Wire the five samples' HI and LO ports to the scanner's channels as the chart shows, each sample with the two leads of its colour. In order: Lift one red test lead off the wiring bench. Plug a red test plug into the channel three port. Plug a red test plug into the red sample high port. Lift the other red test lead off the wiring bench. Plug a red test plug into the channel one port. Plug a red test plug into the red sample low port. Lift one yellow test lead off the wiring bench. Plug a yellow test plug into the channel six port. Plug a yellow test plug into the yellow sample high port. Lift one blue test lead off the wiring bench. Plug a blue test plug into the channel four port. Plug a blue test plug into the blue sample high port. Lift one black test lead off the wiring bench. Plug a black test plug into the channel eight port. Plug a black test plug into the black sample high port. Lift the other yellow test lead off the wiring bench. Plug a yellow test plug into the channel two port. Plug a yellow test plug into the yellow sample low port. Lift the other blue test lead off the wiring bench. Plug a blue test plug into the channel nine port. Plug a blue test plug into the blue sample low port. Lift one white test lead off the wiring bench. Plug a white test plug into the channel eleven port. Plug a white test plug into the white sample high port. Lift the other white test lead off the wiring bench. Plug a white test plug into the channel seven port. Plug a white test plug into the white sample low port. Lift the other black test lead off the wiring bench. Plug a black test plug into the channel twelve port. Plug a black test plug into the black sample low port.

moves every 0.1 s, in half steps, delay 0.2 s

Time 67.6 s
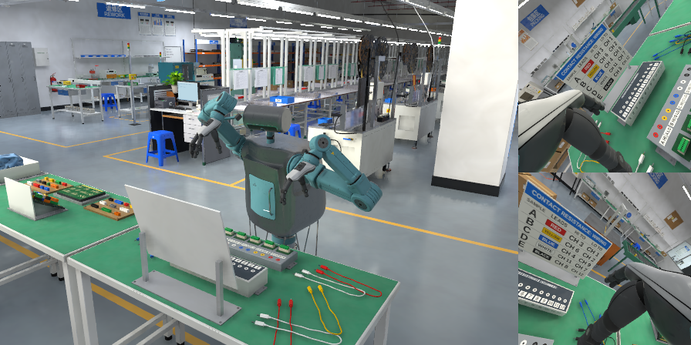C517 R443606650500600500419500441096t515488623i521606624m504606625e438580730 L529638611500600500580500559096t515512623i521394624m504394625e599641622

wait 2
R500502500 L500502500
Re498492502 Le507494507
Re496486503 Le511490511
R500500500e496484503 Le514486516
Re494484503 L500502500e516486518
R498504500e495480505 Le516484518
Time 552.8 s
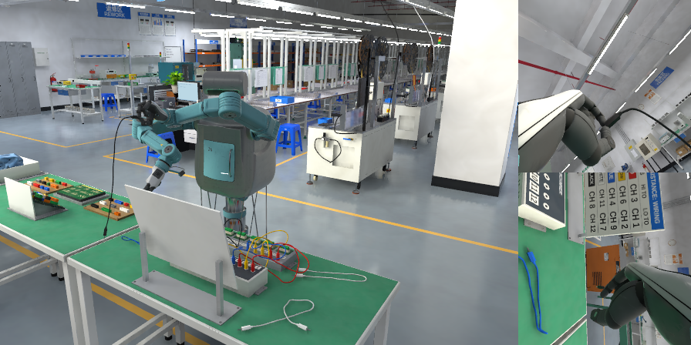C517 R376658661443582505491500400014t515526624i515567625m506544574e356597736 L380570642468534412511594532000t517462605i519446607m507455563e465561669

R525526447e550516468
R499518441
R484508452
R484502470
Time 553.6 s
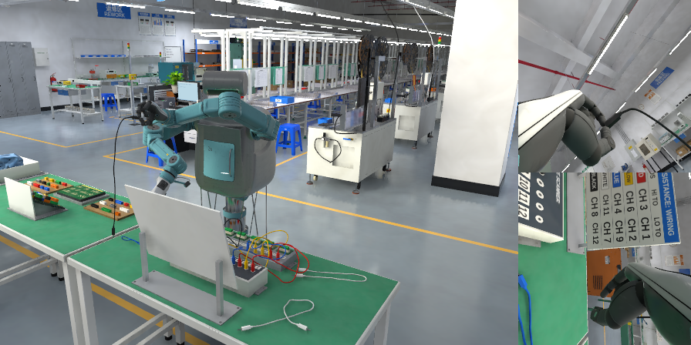C517 R382665646443582505491500400014t515526624i515567625m506544574e371604726 L380571642468534412511594532000t517463605i519446607m507455563e465561669

hold
hold
hold
hold
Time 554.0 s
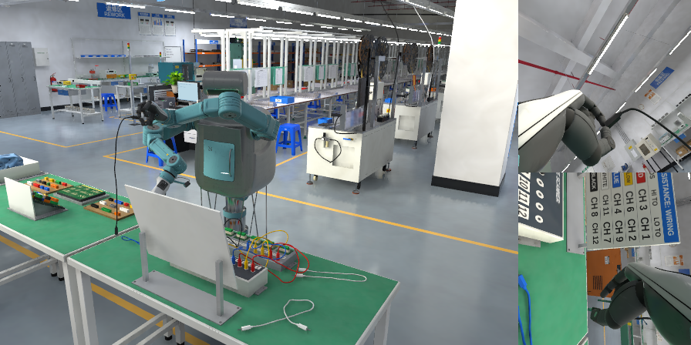C517 R382665646443582505491500400014t515526624i515567625m506544574e371604726 L380570642468534412511594532000t517463605i519446607m507455563e465561669

hold
hold
hold
hold
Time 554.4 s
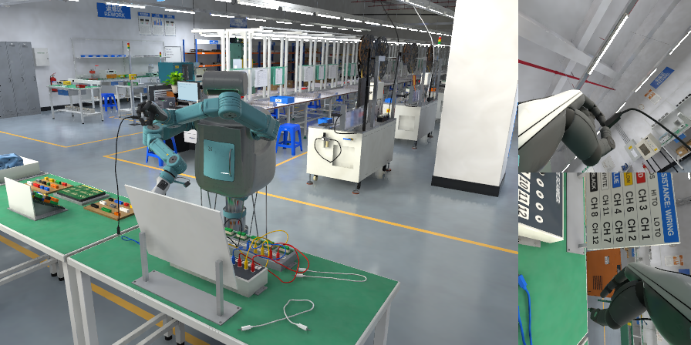C517 R382665646443582505491500400014t515526624i515567625m506544574e371604726 L380570642468534412511594532000t517463605i519446607m507455563e465561669

hold
hold
hold
hold
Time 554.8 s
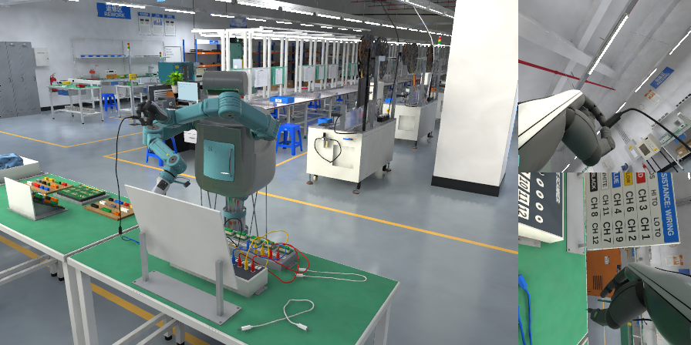C517 R382665646443582505491500400014t515526624i515567625m506544574e371604726 L380570642468534412511594532000t517463605i519446607m507455563e465561669

hold
hold
hold
hold
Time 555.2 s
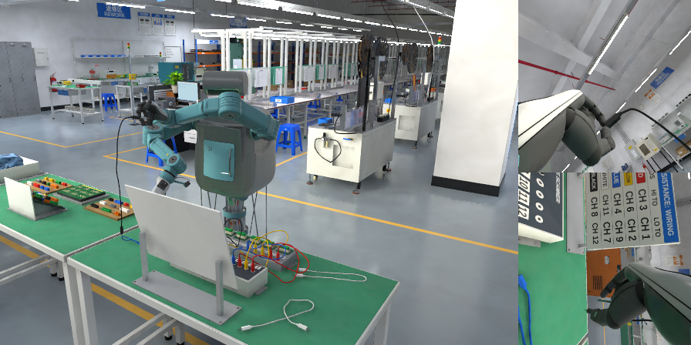C517 R382665646443582505491500400014t515526624i515567625m506544574e371604726 L380570642468534412511594532000t517463605i519446607m507455563e465561669

hold
hold
hold
hold
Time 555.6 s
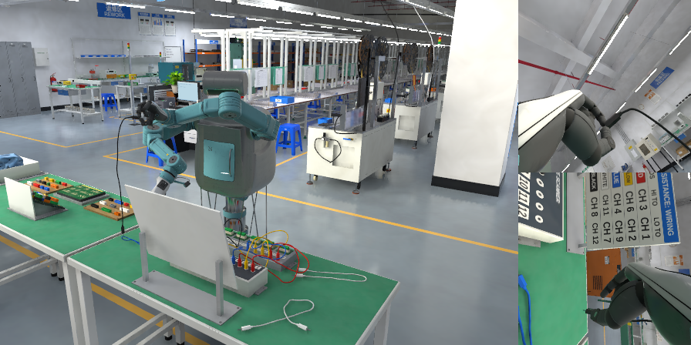C517 R382665646443582505491500400014t515526624i515567625m506544574e371604726 L380570642468534412511594532000t517463605i519446607m507455563e465561669

Lt504484492
hold
hold
hold
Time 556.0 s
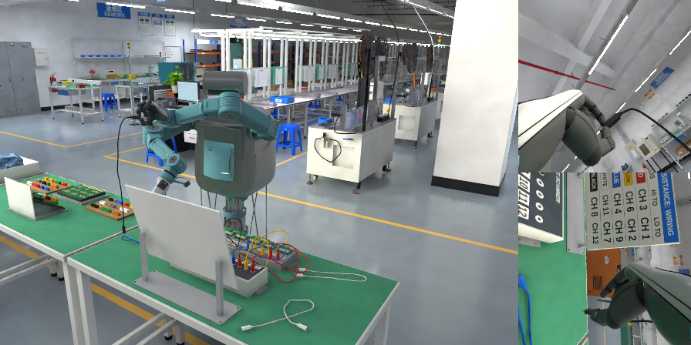C517 R382665646443582505491500400014t515526624i515567625m506544574e371604726 L380570642468534412511594532000t518463605i519446607m507455563e465561669

hold
hold
hold
hold
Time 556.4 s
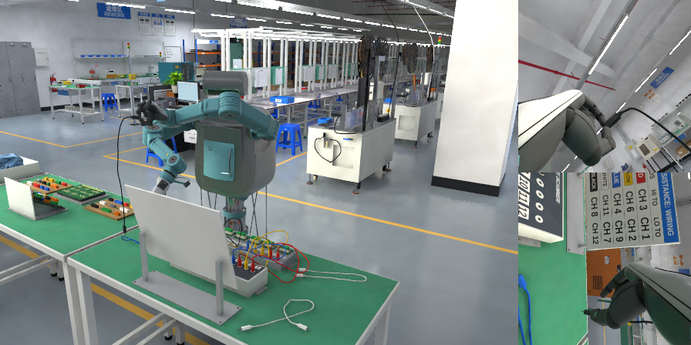C517 R382665646443582505491500400014t515526624i515567625m506544574e371604726 L380570642468534412511594532000t518463605i519446607m507455563e465561669

hold
Lt502485491i503514491
Lt501484490
hold
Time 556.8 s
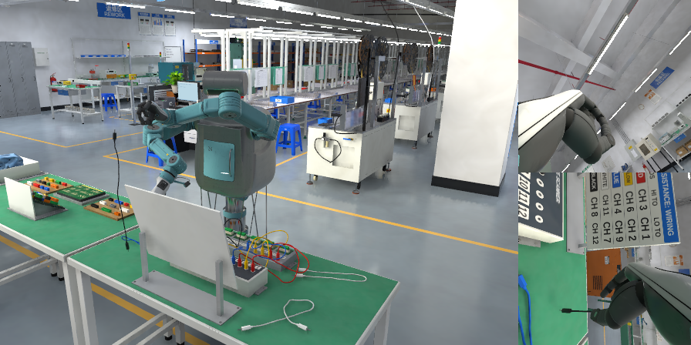C517 R382665646443582505491500400014t515526624i515567625m506544574e371604726 L380570642468534412511594532000t519459605i520450606m507455563e465561669

Lt502483489i504515489
Li503515489
Lt502483489
Lt501486491i503512491m500499498
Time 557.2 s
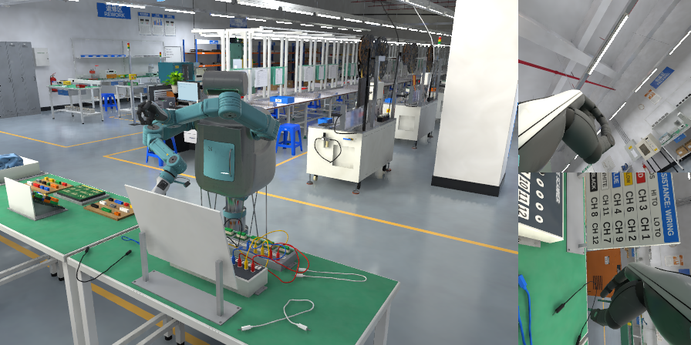C517 R382665646443582505491500400014t515526624i515567625m506544574e371604726 L380570642468534412511594532000t519459605i520450606m507455563e465561669

Lt501490494i502509494m500499497
Lt500495496i501504497
Lt499500499i501500500m500499498
Lt499502499i500498500m500501502
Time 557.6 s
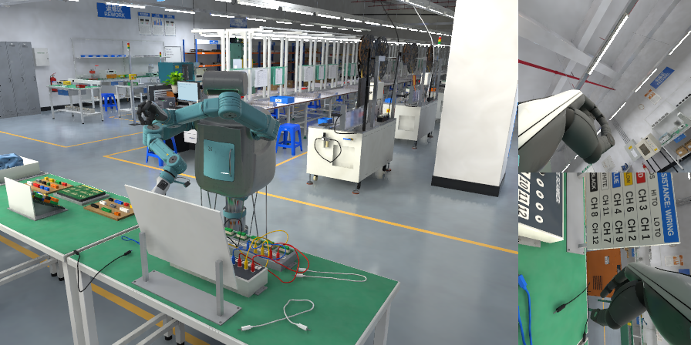C517 R382665646443582505491500400014t515526624i515567625m506544574e371604726 L380570642468534412511594532000t519459606i520450607m507454560e465561669

Lm500502504
Lm500502506
Lt501495497i501505497m500501505
Lt502488493i503511493
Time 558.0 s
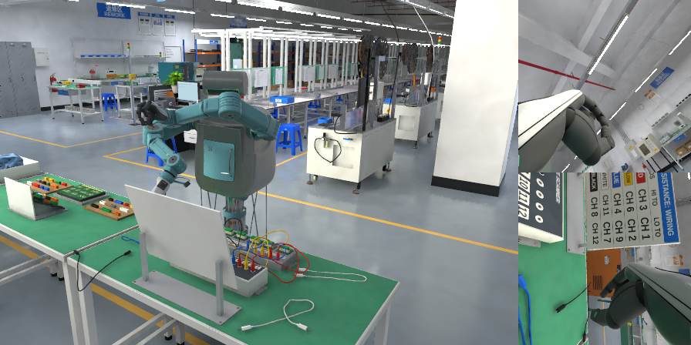C517 R382665646443582505491500400014t515526624i515567625m506544574e371604726 L380570642468534412511594532000t518461605i520448607m507455562e465561669

Lt503483489i503514489m500499500
Rt500498500i499503501 Li503513490m500499498
Rt500488502i499514503 Lt503485490
Rt500475501i499527501 Lm500500498
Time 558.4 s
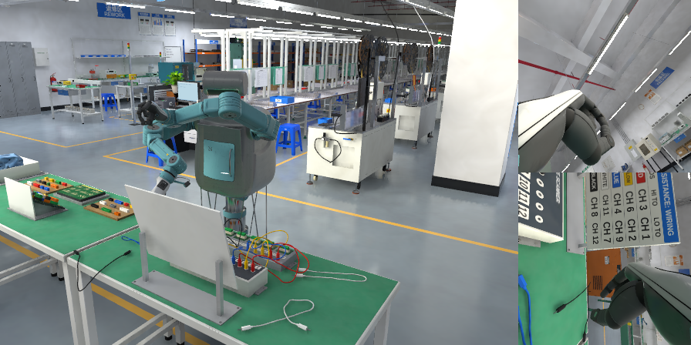C517 R382665646443582505491500400014t515526624i515568625m506544574e371604726 L380570642468534412511594532000t518460604i520450605m507455566e465561669

Rt501470500i500530498 Li504512491
Rt500473497i501524496
Lt503486490m500500499
Li504511491
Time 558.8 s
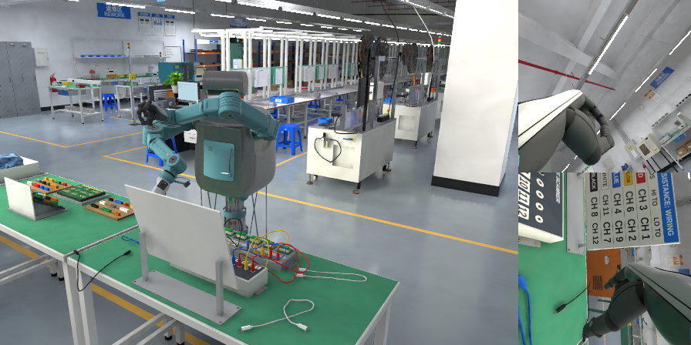C517 R382665646443582505491500400056t515499626i514597626m506544574e371604726 L380570642468534412511594532000t518460604i520450606m507455563e465561669

Rt500497499
Lt503487490
Lt502489493i502504499
Lt501504508i499492513m500500502
Lt497526520i496464523m500501506
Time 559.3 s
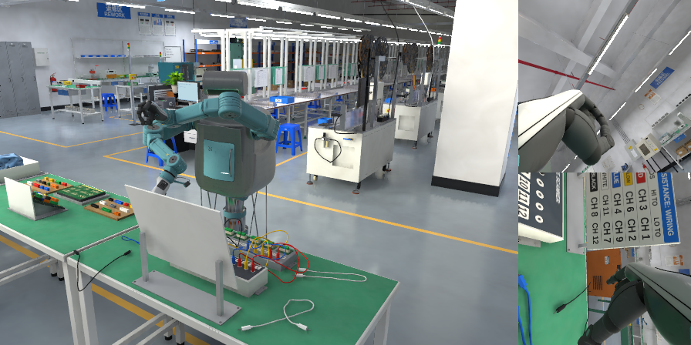C517 R382665646443582505491500400072t515488623i515606624m506544574e371604726 L380570642468534412511594532000t518460604i520450605m507455563e465561669

Lt496550518i495445516m500501509
Lt496549509i496453501m500500506
Lt500531498m499500506
Lt500513496i499492497
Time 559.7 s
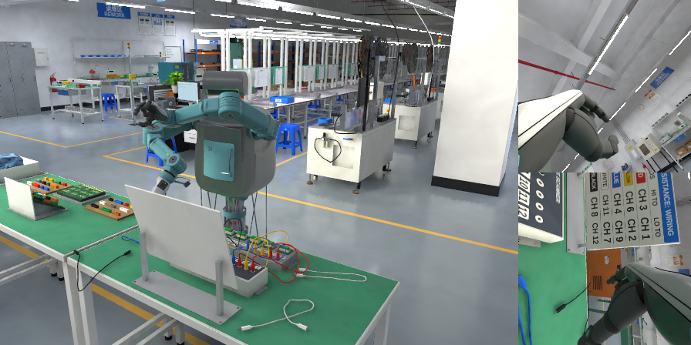C517 R382665646443582505491500400072t515488623i515606624m506544574e371604726 L380570642468534412511594532033t516484624i517416628m507456568e465561669

Lt501504499i500499500
Lt500501500m500500501
Lt500499501
Rt500505501i500499500 Lt500494502i500501500
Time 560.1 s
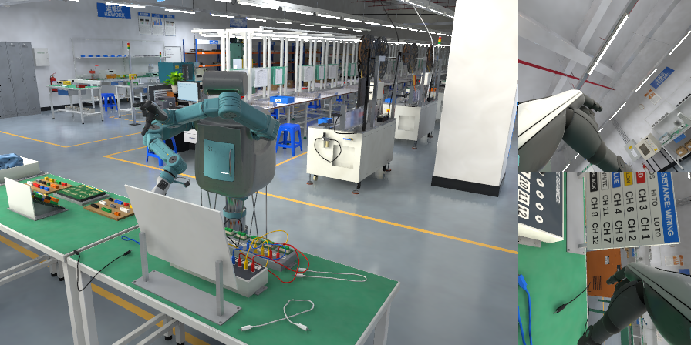C517 R382665646443582505491500400072t515488623i515606624m506544574e371604726 L380570642468534412511594532075t515515622i516393623m506456574e465561669

R495496495498506498500t501511502i500494502 L502500500501502492500t500487502i499507502
R489492491495516495500t500515501i500489502 L504498498504506482500i499512502e520480498
R485490492491524493500t500513497i500485499 L512498497507510475500t500490500i500516502
R482486498489530491500t500510492i500488496 L521498496510514469500t500490500i500514501
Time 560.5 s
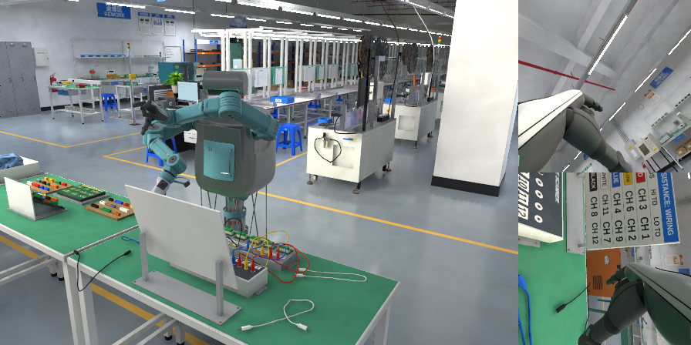C517 R381665646443582505490500401066t515493624i515604624m506544574e371604726 L380571642468535412513594532068t515509624i516395624m506456574e466560669

R481484508489532489500t500510485i500491490 L531502494510516465500t500488500i500512500
R482484516489534489500t501510485i501490484 L537508492510516465500t500487500i500511500
R485486524487534488500t501511490i501489487e487494506 L545518493510514465500t500488500i500510500
R488486531487532488500t501512495i501490492 L551530492513514463500t500489500i500512500
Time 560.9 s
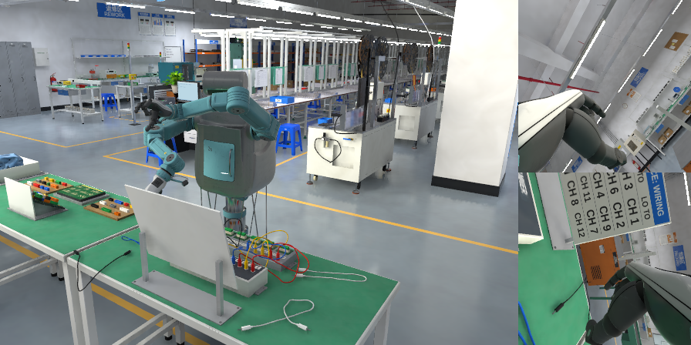C517 R378662646451587510470494405040t515509617i515586621m506544574e372604725 L384571642469547417536586536045t515495624i515413626m506456574e476555666

R490486535489532491500t501510498i501490498 L558544491513514463500t500490500i500512500e573492483
R491488539491534491500t501509499i501494499 L561560491510514465500t500491500i500506500e573500483
R493490539489534489500i501495500 L561576491510514467500t500499500e565512480
R495490542489534489500t500500501i500499499 L558588491510514467500t500492498i501512497m500500499e557520479
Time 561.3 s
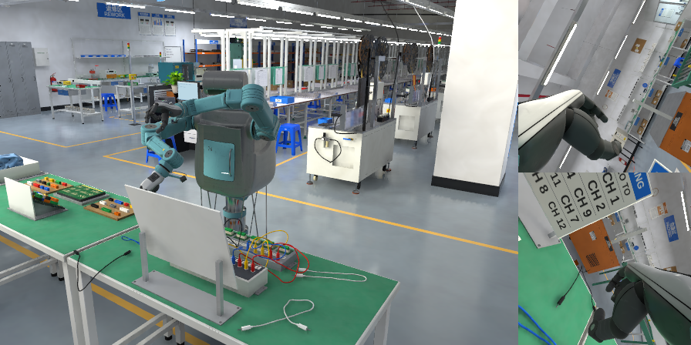C517 R376659652461591513447489416020t517523607i517572608m506544574e368603728 L395578640475561424561571537024t515481624i515427626m506456574e491552662

R497490542489534489500t500499499i501493498m500500498 L552596490510512469500t500499500i500503500m501500500e547526480
R497490542489532489500t500497500i500497500m500499500 L547602492509510473500t500494499i500507499m500500499e537530480
R497492540491532489500t500501499i500500501m500500501 L541604493509510475500t500503501i499496501m500500501e528532481
R499494540491534489500t501508497i501494498m500500499 L537604494507510477500t500500501e518536482
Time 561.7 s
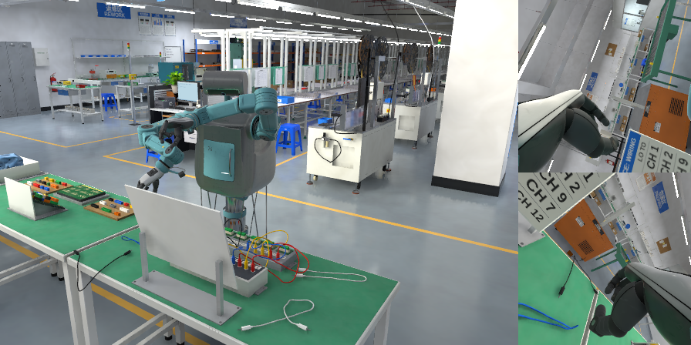C517 R375657661472595513427488432014t517527607i517567607m506544574e364604731 L407596639483570431579552533013t515474624i516436624m506456574e503556658

R499494538489534489500t500502500i500500501m500501500e487502510 L535606496507510477500e512536483
R500494534489534489500t500504499i500495498m500500499e487490510 L531606496507510477500t500499500e506536485
R499494528489532489500t500498502i499503502m500500501e489484507 L527608495507510477500e498538486
R499498526491532489500i500502501e491484505 L525608495507508475500e496544483
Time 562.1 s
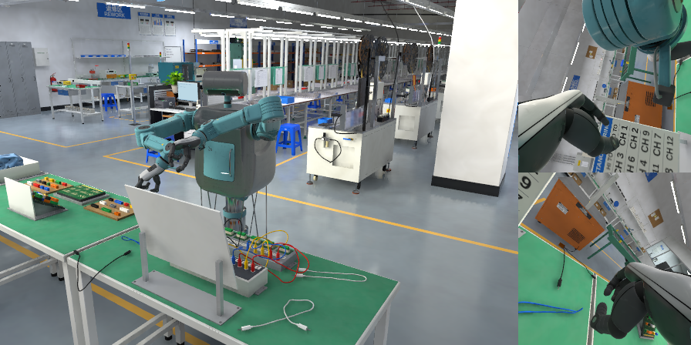C517 R375656668482598511414490450008t518530605i518563606m506543573e360605734 L415615638490575435588538530015t515475625i515433625m506456575e507563654

R499498522491534489500e491484505 L523606495507510473500e496554481
R498498516489534489500i500501500e494484503 L519602496510512471500e494554485
R499498510491528491500e496488502 L512578497509512473500e493542489
R499498506493522493500e498490500 L506544499507510479500e489520493
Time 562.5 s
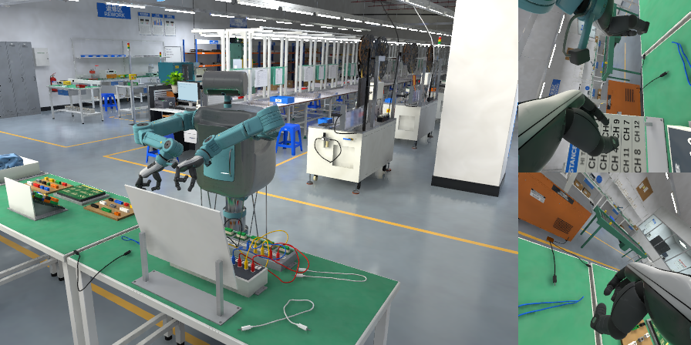C517 R375655674493600506404495472009t518530606i518565608m506543574e357602735 L421638637500579439595520525015t515474624i515433625m506456575e507573650

R500500502497512496500 L502518500504506486500e492506499
Le498498500
hold
R500500500500500500500
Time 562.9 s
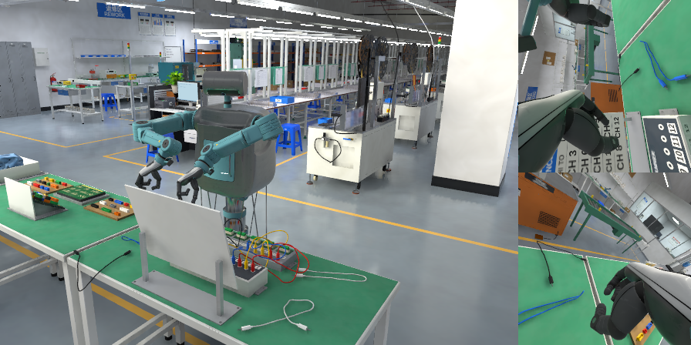C517 R375655676500600500400500492010t518529607i518565608m506543574e357600735 L424652637510582443598501518015t515474624i515433625m506456575e505579649

hold
hold
hold
B499505497
B498515491
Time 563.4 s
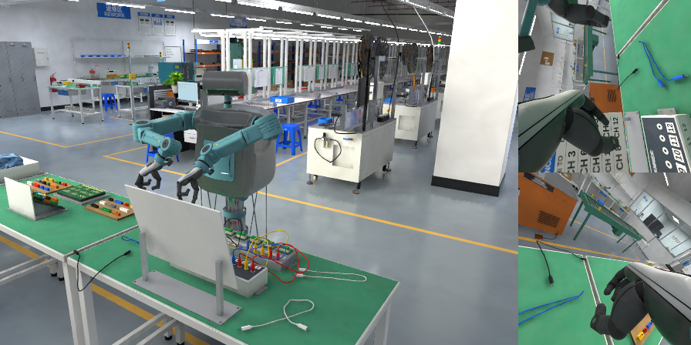C517 R375655676500600500400500492010t518529607i518565608m506543574e357600735 L424653637510582444598500518015t515474624i515433625m506456575e505578649

L502500498 B497527484
B496539477
B495549471
B495556466
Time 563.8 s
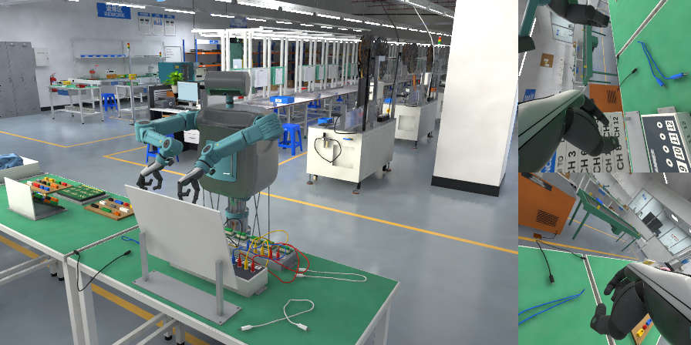C517 R378655675500600500400500494010t518529607i518565608m506544574e361600735 L426652635509582443599500515015t515474624i515433625m506456575e507578645

B494561464
B494562463
B494560463
B495556466
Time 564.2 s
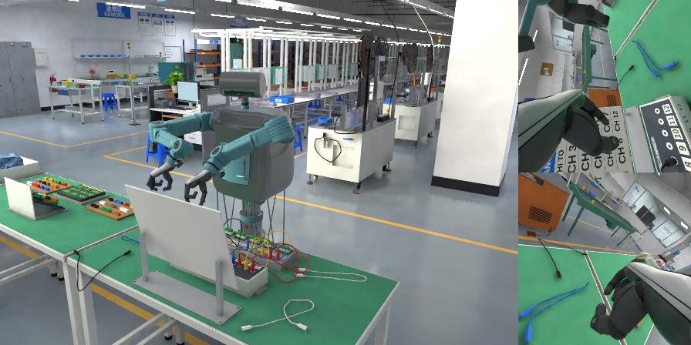C517 R390655672500600500400500504010t518529607i518565608m506544574e379600734 L434652627503582443600500506015t515474624i515433625m506456575e516578629

B496549471
B496539476
B497528483
B498516490
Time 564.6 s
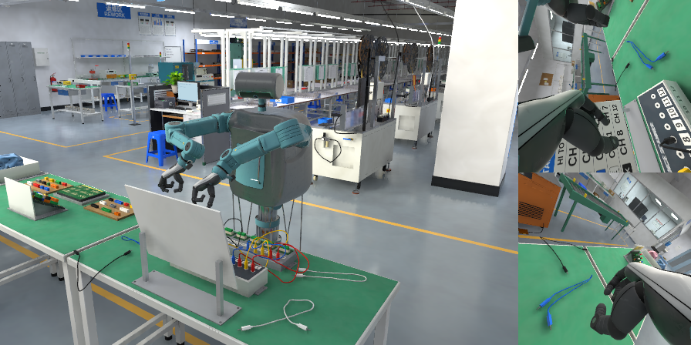C517 R403655667500600500401500515010t518529607i518565608m506544574e398600730 L441653618497582443600500495015t515474624i515433625m506456575e523578612

hold
hold
hold
hold
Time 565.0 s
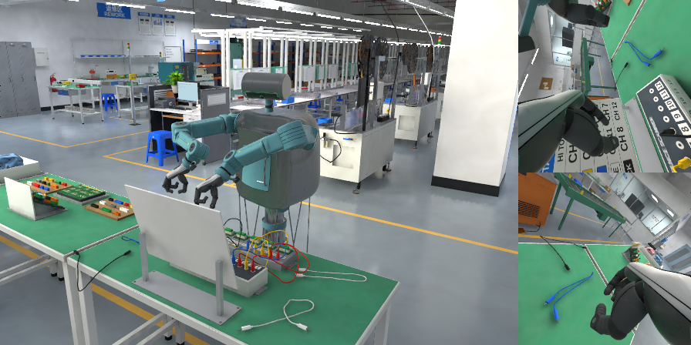C517 R407655665500600500402500518010t518529607i518565608m506544574e404600728 L443653615495582443600500492015t515474624i515433625m506456575e524578606

hold
hold
hold
R488520482e508492487 L498484502
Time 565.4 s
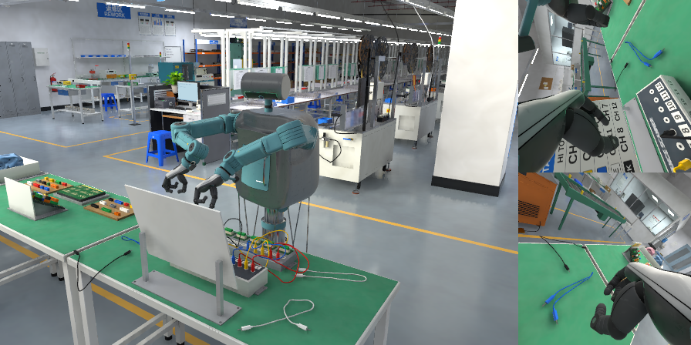C517 R406655666500600500402500518010t518529607i518565608m506544574e404600728 L443653616495582443600500492015t515474624i515433625m506456575e524578606

R476542463e517498474 L496472502
R471564456e524520469 L498478500
R475582461e528540471
R483594476e525554479 L500498500
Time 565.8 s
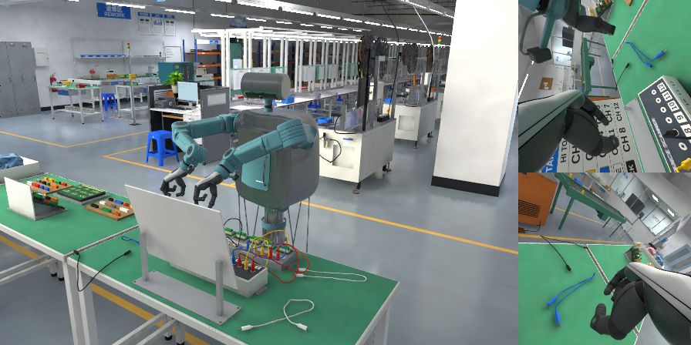C517 R404659662500600500402500518010t518529607i518565608m506543574e405600726 L443649616495582443600500492015t515474624i515433625m506456575e525577606

R493598491e521562491
R505600511
R515598524
R520596535
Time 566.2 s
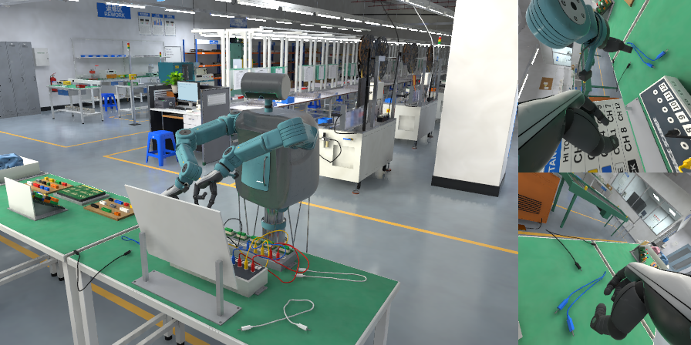C517 R400675657500600501402500518010t518529607i518565608m506544574e411610721 L443649616495582443600500492015t515474624i515433625m506456575e525576607

R522592537
R519576528e511538509
R510556517e512524501
R503528506
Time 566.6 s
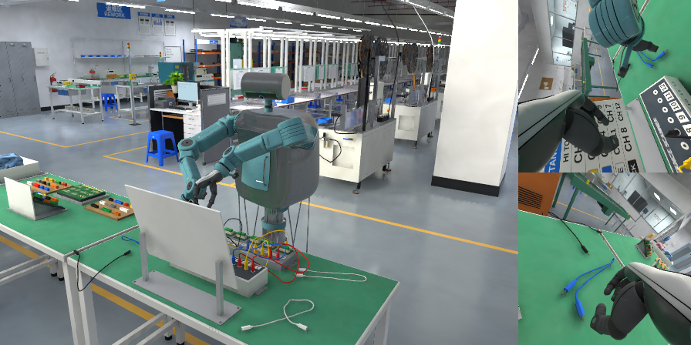C517 R403695662500600500402500518010t518529607i518565608m506544574e413622724 L443648616495582443600500492015t515474624i515433625m506456575e525576607

R502510502
R500500500500502500500
hold
R500500498500500500500
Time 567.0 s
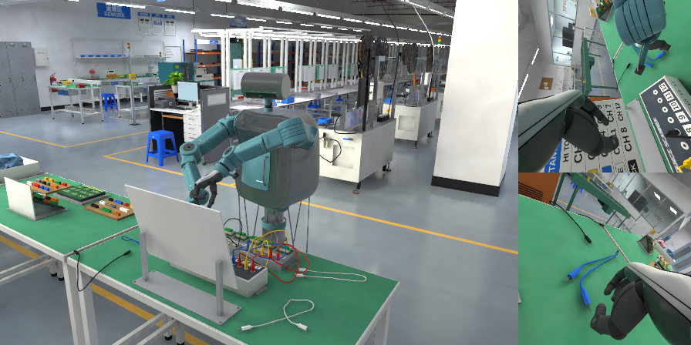C517 R405705665500600500402500518010t518529607i518565608m506544574e415625724 L443648616495582443600500492015t515474624i515433625m506456575e525576607

R500500500
hold
hold
hold
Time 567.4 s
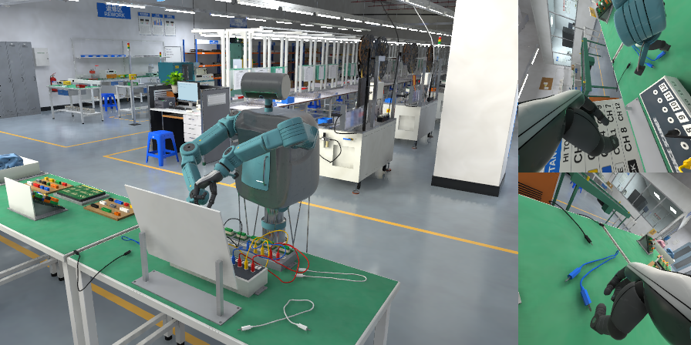C517 R405705665500600500402500518010t518529607i518565608m506543574e415625724 L443649616495582443600500492015t515474624i515433625m506456575e525576607

R498520486500508500500
R495542473500514500500
R499544478500510500500
R499532492
R498522500e514520500
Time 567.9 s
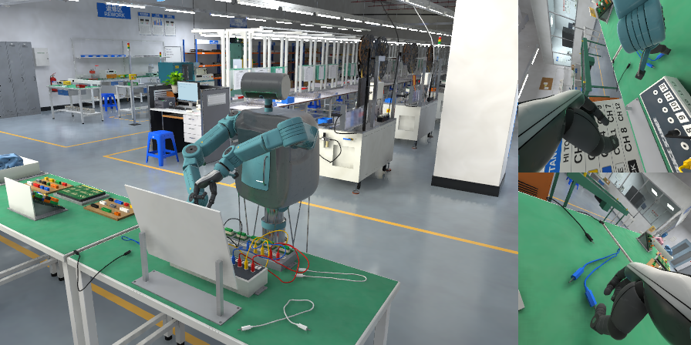C517 R405708663500600500402500522010t518529607i518565608m506544574e420628721 L442648616495582443600500492015t515474624i515433625m506456575e525576607

R500516502e510520503
R500510500
R500504500
hold
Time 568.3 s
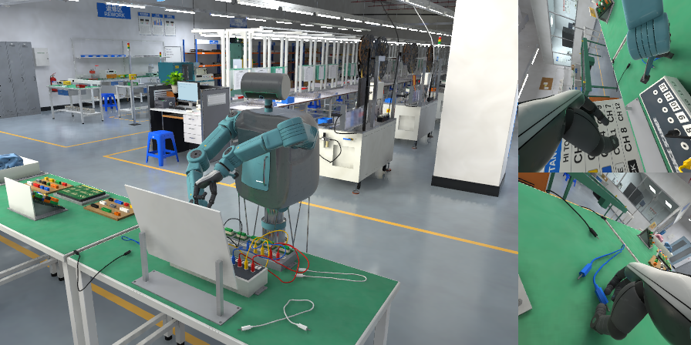C517 R405715662500600500403500525010t518529607i518565608m506544574e424632720 L442649616495582443600500492015t515474624i515433625m506456575e525576607

hold
hold
hold
Rt500503500i500497500
